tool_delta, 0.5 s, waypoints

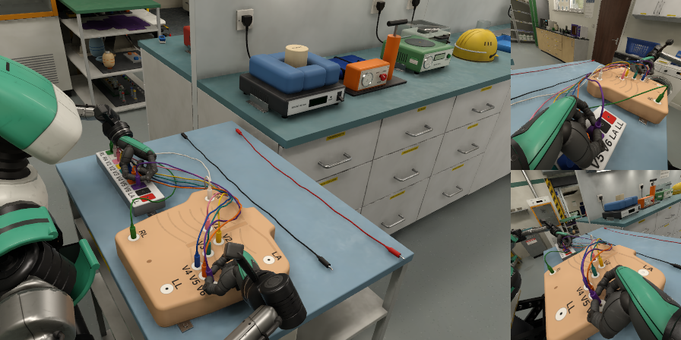R -62 607 566, -74 64 21, 25 -2 97, 1, tips 18 35 106, 18 58 108, 7 45 63, -10 43 56, -22 42 51. L -279 635 917, 3 67 -74, -100 5 0, 1, tips 19 -35 107, 18 -58 108, 7 -45 62, -10 -43 56, -22 -42 51. Base. Camera 1523, 3 53 84, 100 -5 0

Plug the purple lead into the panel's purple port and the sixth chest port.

R495500496500491500499t500511494i502488493m500500500r500500500l501499500 L499500502500500500499t501480488i504518488m500500500r500501500l500500500 B500500500
